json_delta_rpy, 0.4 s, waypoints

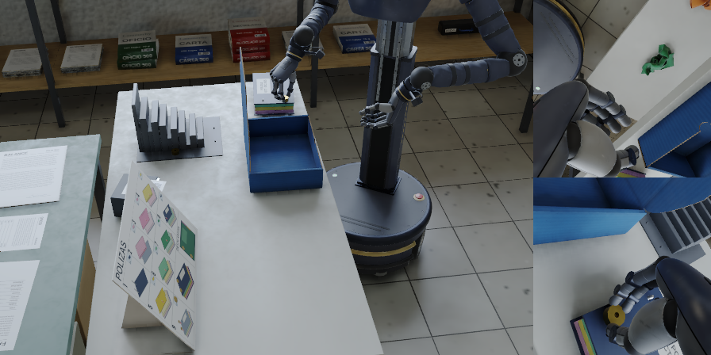R 294 -283 869, -1 -1 -100, 92 -40 0, 19, tips 14 28 124, 25 61 126, 6 61 125, -11 43 56, -22 42 51. L 389 42 916, 33 -92 -21, 7 -20 98, 24, tips 15 -28 124, 21 -66 125, 4 -66 125, -12 -67 122, -28 -69 109. Base. Camera 2092 494 2046, -71 -34 -62, -42 91 -2

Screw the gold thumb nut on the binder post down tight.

{"right": {"position": {"x": -0.4, "y": 2.6, "z": -0.1}, "rotation": {"roll": 0.4, "pitch": 0.0, "yaw": 12.8}, "grip": 0.30, "thumb": {"thumb_x": 0.4, "thumb_y": -5.5, "thumb_z": 0.0}, "index": {"index_x": 0.1, "index_y": 8.3, "index_z": 0.0}, "middle": {"middle_x": -0.1, "middle_y": 8.0, "middle_z": 0.2}, "ring": {"ring_x": -0.1, "ring_y": -0.4, "ring_z": 0.9}, "little": {"little_x": 0.6, "little_y": -0.4, "little_z": 0.4}}, "left": {"position": {"x": 0.2, "y": -0.1, "z": -0.2}, "thumb": {"thumb_x": 0.1, "thumb_y": 0.2, "thumb_z": 0.0}, "index": {"index_x": 0.0, "index_y": -0.1, "index_z": 0.0}, "middle": {"middle_x": 0.0, "middle_y": -0.1, "middle_z": 0.0}, "ring": {"ring_x": 0.0, "ring_y": -0.1, "ring_z": 0.0}, "little": {"little_x": -0.1, "little_y": 0.0, "little_z": 0.0}}, "base": {"forward": 0.0, "left": -0.1, "turn_left": 0.0}}
